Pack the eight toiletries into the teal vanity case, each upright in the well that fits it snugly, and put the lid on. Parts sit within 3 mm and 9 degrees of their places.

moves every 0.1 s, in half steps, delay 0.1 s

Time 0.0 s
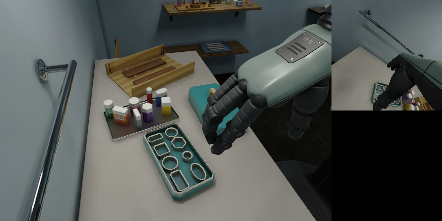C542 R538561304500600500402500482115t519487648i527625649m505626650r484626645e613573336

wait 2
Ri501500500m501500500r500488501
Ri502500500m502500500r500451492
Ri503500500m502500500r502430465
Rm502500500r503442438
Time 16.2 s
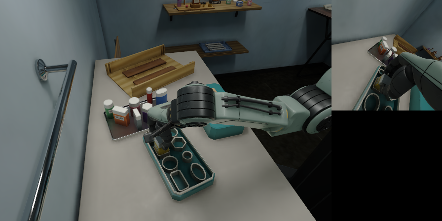C542 R498619350500600501456499590028t519531648i531578649m508578649r487551568e595585347

hold
R500506500t501513497i499494498m500494498
R500504500t501500500i500499500m500499500
Rt500499500i500501500m500501500
hold
R501504498t500500499i500501500m500501500
R501500498t500499500i500501500m500501500
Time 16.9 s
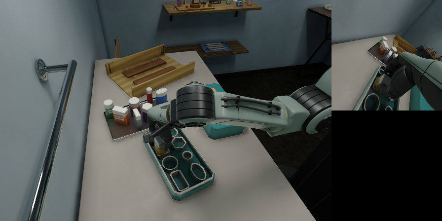C542 R498620350501600501456499590032t519528648i531579650m508580649r487551568e595585347

R500492500t500496500i500505500m500505500r500500501
R500482500t500493501i500510500m500510500r500498505
R501466503t500495500r500497507
R501452509t500498500i500504500m500504500r500498508
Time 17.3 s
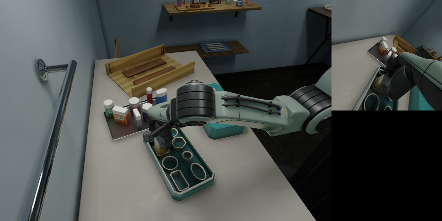C542 R498618350501600501456499590041t519525648i531585650m508585650r487550570e594585347

R500446532499498502500r500500506
R499450560498496506500
R500470584495496507500r500500502
R501492598495496507500
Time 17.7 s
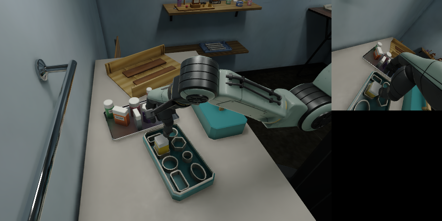C542 R498607357498600500454499589048t519523648i531589650m508589650r487548578e593585350

R501502604497494507500r500500501
R501502604497494507500
R501502602495496507500
R501500604496496509500
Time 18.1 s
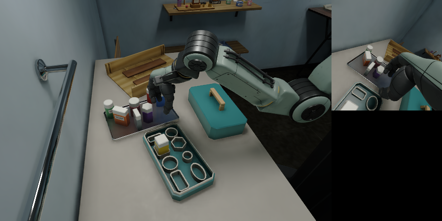C542 R498606380494600496450500587048t519523648i531589650m508589650r487548579e597588361

R501504602496494509500
R501506598497494507500
R500512584497496507500
R499520565498498506500
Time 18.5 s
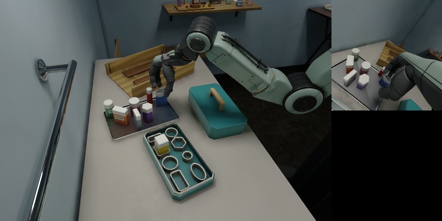C542 R497607402488599492447500585048t519523648i531589650m508589650r487548580e600589371

R500522537
R501522513499500502500
R499514502
R500504500
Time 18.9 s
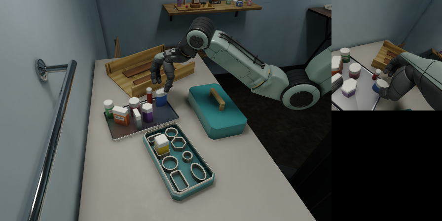C542 R497611412486598490446501584048t519523648i531589650m508589650r487548580e602590375

hold
hold
hold
R501512498502502501500t500503500i500497500m500497500
R500524500t500505500i500496500m500495500
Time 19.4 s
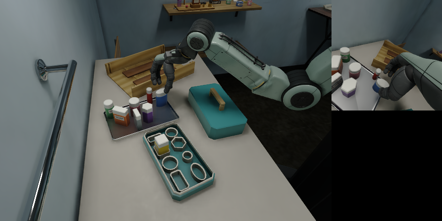C542 R497612412485598490446500584048t519523648i531589650m508589650r487548580e602590375

R500530500500502500500i500496500
R500528500t500504500i500496500m500495500
R500522500t500503500i500496500m500496500
R500512500t500503500i500496500m500496500
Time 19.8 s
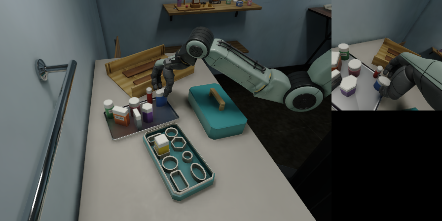C542 R497618412485598491447500585038t519528648i531584650m508584650r487548580e604591374

R500506500t500503500i500496500m500496500
Rt500504500i500496500m500496500
Rt500504500i500496500m500495500
Rt500504500i500496500m500495500
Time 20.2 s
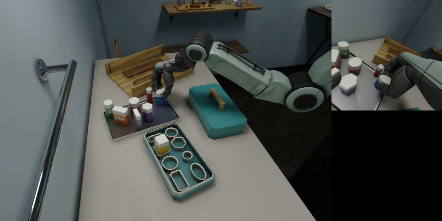C542 R497620412485598491447500585029t520531648i531579650m508579650r487548580e605591374

Rt500501500i500496500m500499500
Rt500499500i500495500m500501500
Rt500505499i500498500m500497499
R501498498t501517496i499495498m500492497r500500497
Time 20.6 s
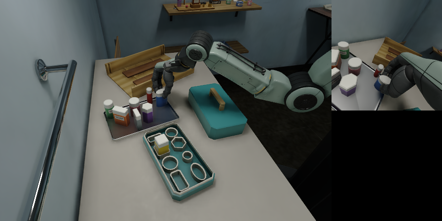C542 R497619412485598491447500585025t519532649i531575650m508577650r487548580e605591374

R501490498t502521494i498493497m500490496r500500496
R501480498500498500500
R505468487500492500500i499491497r500500497
R509462473500486500500t501518495m499490496r500500497
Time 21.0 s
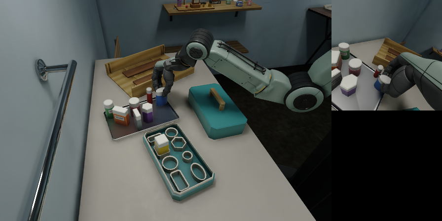C542 R497617411485598491446500584021t520535648i530576650m508575650r487548576e604591374

R515470454500478500500t502520494i499489497m499489496r500500497
R520480441500470500500t502523493i498488496m499488495r500501497
R522486436498466499500t502526492i498487496m499486495r500501497
R523490434498464499500r500501497
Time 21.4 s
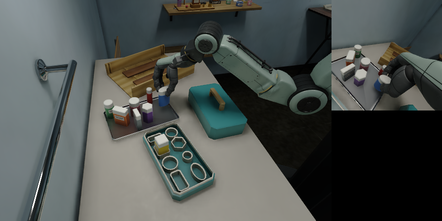C542 R501611402487598489433499574021t520535648i531575650m508575650r487549572e607593372

R521490433500464500500r500501497
R522492431500464500500
R521492433498464499500
R523492434498464499500r500502499
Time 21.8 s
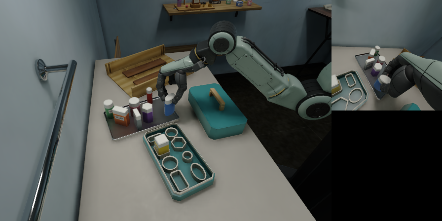C542 R506609387490599486415499553021t520535648i531575650m507575650r487550568e613595369

R521490433498464499500
R522490431498464499500
R522490431498466499500
R521490433498466499500
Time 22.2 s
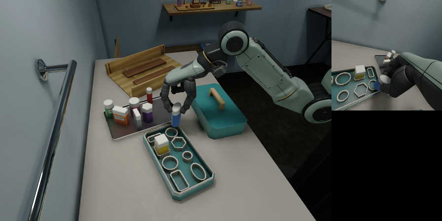C542 R511607372495599484404499528021t520535648i531575650m507575650r486552567e617597367

R521490433498464499500
R521492433498464499500
R521492433500464500500
R522492431500464500500
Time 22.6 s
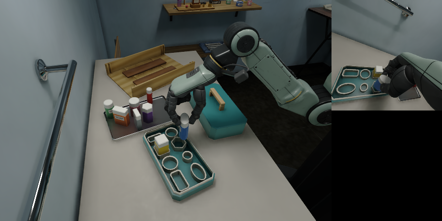C542 R516605356499599483400500501021t520535648i531575650m507575650r486552567e618597365

R522492431498466499500
R521494433499466497500
R520500435498466499500
R520508441498468499500
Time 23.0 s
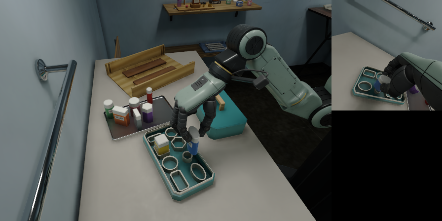C542 R521603341504599484403500474021t520535648i531575650m507575650r486552567e617597363

R515522454498476499500
R510532470498486499500
R506532485498492499500
R502524496
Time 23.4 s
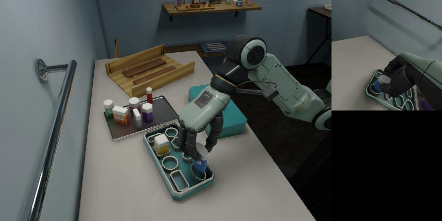C542 R525608330508599485410500457021t520535648i531575650m507575650r486552567e619598361

hold
R499502502
hold
hold
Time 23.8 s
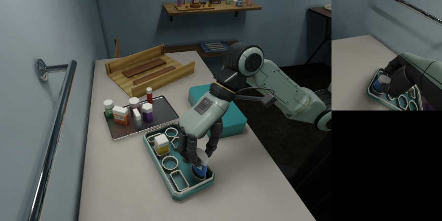C542 R525611330508598484411500455021t520535648i531575650m507575650r486552567e620598361

hold
R503504499502498505500
R504510500504496510500
R504514500503496508500
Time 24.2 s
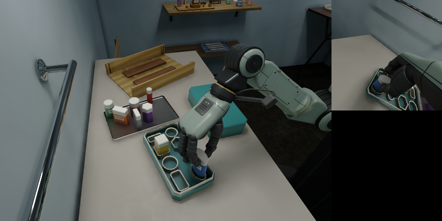C542 R525612330505599485411498454021t520535648i531575650m507575650r486552567e621598361

R502516501
R500522500
R500526500
R502526501
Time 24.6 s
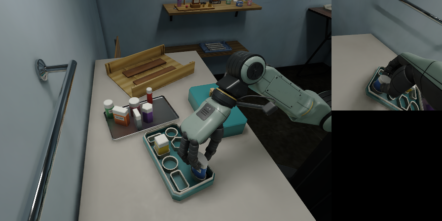C542 R526616330503599486412496453021t520535648i531575650m507575650r486552567e624599361

R500526500
R500526500
R500524500
hold
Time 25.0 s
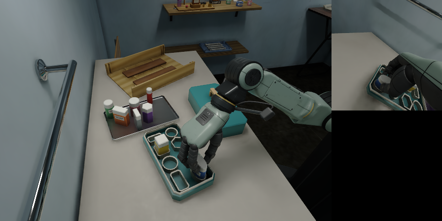C542 R526619330503599486412496453021t520535648i531575650m507575650r486552567e626600362

hold
R500512500
R500508500
hold
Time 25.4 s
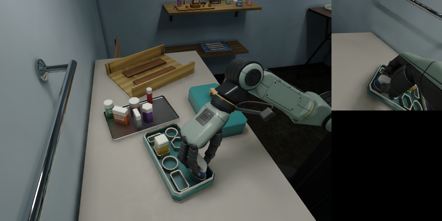C542 R526619330503599486412496453021t520535648i531575650m507575650r486552567e626600362

hold
R502506501t500513497i499494498m500493497
R502504501t500499500i500499500m500499500
R500504500i500501500m500501500
hold
Rt500500499i500501500m500501500
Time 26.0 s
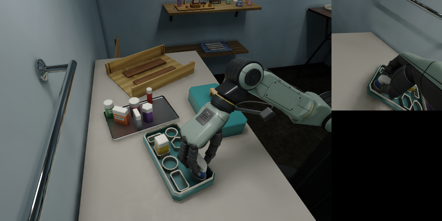C542 R526619330503599486412496453024t520533649i531576650m508576650r486552567e626600362

R502500501t500499500i500501500m500501500
R500494500t500496500i500505500m500505500r500500501
R499484502t500492500i499510499m500511499r500498505
R494470508t500490500i499511500m500512499r500499506
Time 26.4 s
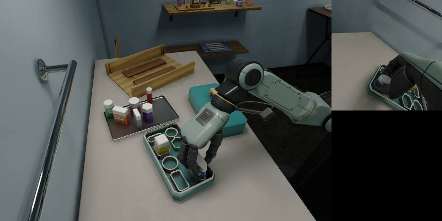C542 R526619330503599486412497453028t520532648i531578650m508578650r486552568e626600362

R487460516502502501500t500489500i500511500m500511500r500499506
R468464535504506500500t500491500i500509500m500508500r500499506
R453474556504508500500t500495500i500506500r500498505
R443484570504510500500r500498504
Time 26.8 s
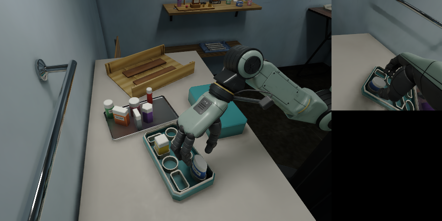C542 R522612334503599488411497455054t520519648i531592650m508593650r487550575e620598362

R439490574504510502500
R438494576504510502500
R438496576506510502500
R437496576506512502500
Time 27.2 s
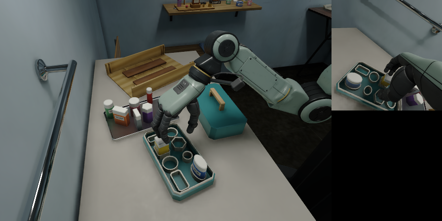C542 R509609351502599490408498462059t520517648i531595650m508595650r487548579e609594366

R438494576506512500500
R438494576506510500500
R437496574506510502500
R437496576506512502500
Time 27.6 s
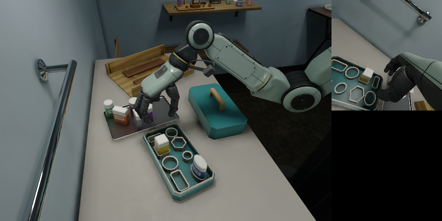C542 R495608368501600494405499469059t520517648i531595650m508595650r487548579e598588372

R438496576506512502500
R439496574506510502500
R441500571506510502500
R449508561506510502500
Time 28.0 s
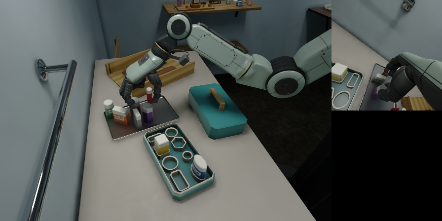C542 R481608385501600497403500477059t520517648i531595650m508595650r487548579e587579379

R461516547
R477520525504504502500
R492520508
hold
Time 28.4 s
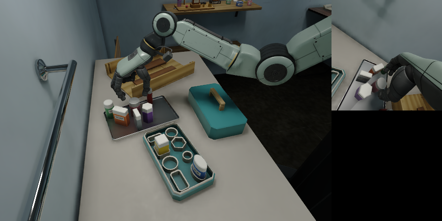C542 R472611396501600500402501482059t520517648i531595650m508595650r487548579e581573383

R501504498
hold
hold
hold
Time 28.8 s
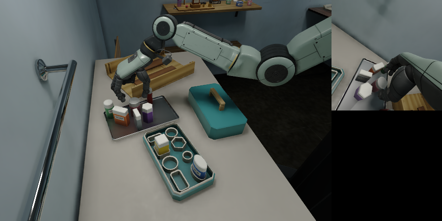C542 R472612396500600500402500483059t520517648i531595650m508595650r487548579e581573383

R500510500t500503500i500499500m501499500
R501520498t500506500i500495500m501496500
R501526498
R500526500t500504500i500495500m500495500
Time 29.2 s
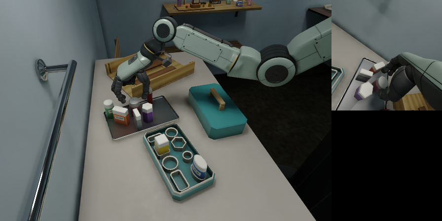C542 R472614396500600500402500483055t520520648i531593650m508593650r487548579e582574383

R500520500t500503500i500495500m500495500
R500512500t500503500m500496500
Rt500503500i500496500m500496500
Rt500503500i500496500m500496500
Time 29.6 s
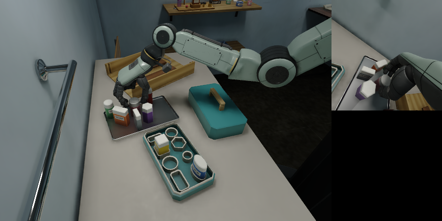C542 R471619396500600500402500483044t520524648i531587650m508587649r487548579e582574383

Rt500503500i500496500m500496500
Rt500504500i500496500m500496500
Ri500496500m500496500
Rt500499500i500496500m499500500
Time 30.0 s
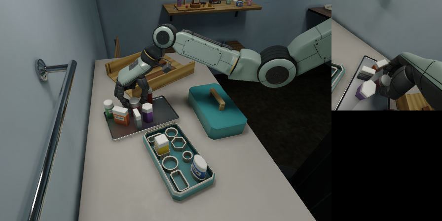C542 R471619396500600500402500483036t520527649i531582650m508583650r487548579e582575383

Rt500505499i500498499m500498499
Rt501516497i499495499m500494498r500501497
R500492500t502524494i499491498m500490497r500500496
R500480500i499490497
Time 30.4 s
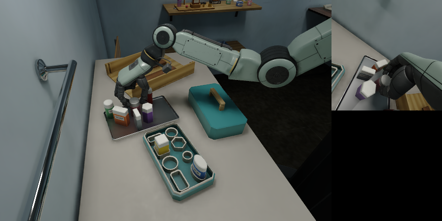C542 R471619396500600500402500483033t520529648i531581650m508582649r487548579e582575383

R500460500t501522494i498487497m499487496r500500497
R501442498t501522494r500500497
R503422493500498500500t502524493r500500497
R509414482500496500500t502526492i499487496m500487495r500501497
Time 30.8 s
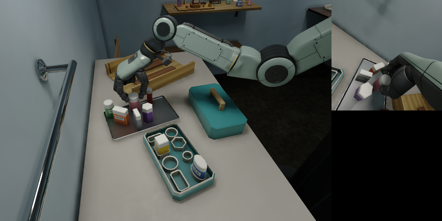C542 R472611396500600500402500483032t520530648i530580650m508581650r487549574e581574383

R525434454500490500500r500501497
R541464426499484497500t502526493r500501497
R549486412499482497500
R551496408498482499500r500501498
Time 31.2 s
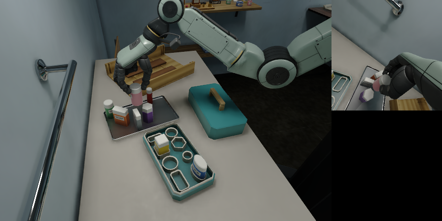C542 R477597387500600500403500476031t520530648i531580650m508581650r487550570e582575380

R551502408498482499500
R551502408501482498500
R551502408501480498500r500501499
R551502408499480497500
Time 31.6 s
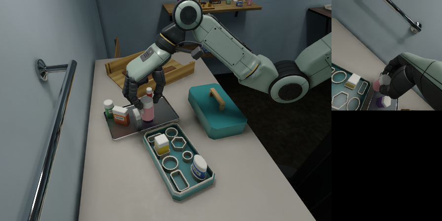C542 R488596367499600501407499463031t520530649i531580650m508581650r487551568e589582372

R553502407499482497500
R552506411498482499500
R543524421498482499500
R536542435499486497500
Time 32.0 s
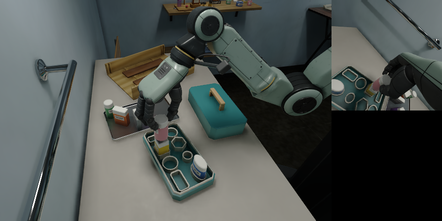C542 R500597347499600501413499450031t520530649i531580650m508581650r487551567e595587364

R523550460499492497500
R509552484
R503542497
R500524500
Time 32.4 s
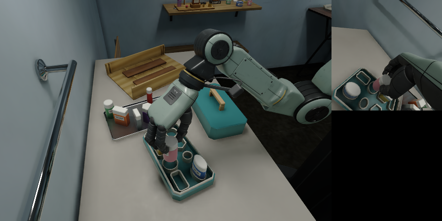C542 R505606337500600501417501444031t520530649i531580650m508581650r487551567e602591361

R500510500
hold
hold
hold
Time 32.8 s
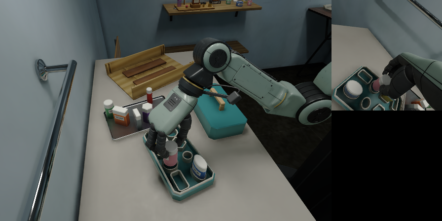C542 R505611337500600500417500444031t520530649i531580650m508581650r487551567e604592361

R502506501501500503500
R502512501500500504500
R502514501
R500516500
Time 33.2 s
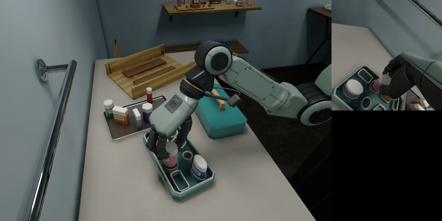C542 R505612337498600500417499444031t520530649i531580650m508581650r487551567e606592361

R500522500
R500526500
R500524500
R500522500
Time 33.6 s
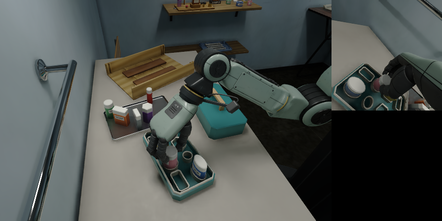C542 R505617337498600500417499444031t520530649i531580650m508581650r487551567e607593361

R500520500
R500518500
hold
hold
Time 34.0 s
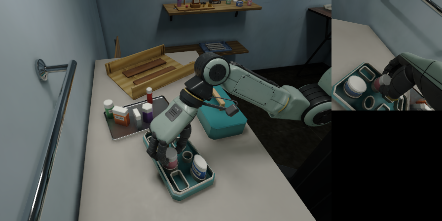C542 R505619337498600500417498444031t520530648i531580650m508581649r487551567e608594361

R500514500
R500510500
hold
hold
R502508501t502513497i499494498m500494498
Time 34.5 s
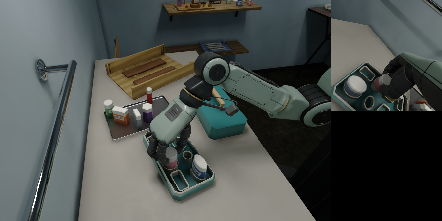C542 R505619337498600500417499444031t520530648i531580650m508581649r487551567e608594361

R500504500t499500500i500499500m500499500
R500504500t500499500i500501500m500501500
hold
Rt500500499i500501500m500501500
R500500500t500499500i500501500m500501500
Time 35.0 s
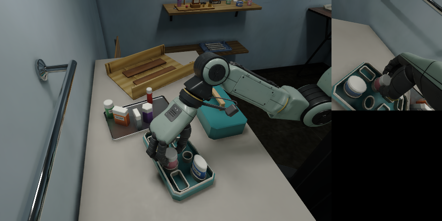C542 R505619337498600500417499444035t520528649i532582650m508582650r487551567e608594361

R500492500t500496500i500505500m500505500r500500501
R500480500t500494500i499507500m500507500r500498506
R498460504t500497500i499505500m500504500r500499506
R492446508502496501500r500499507
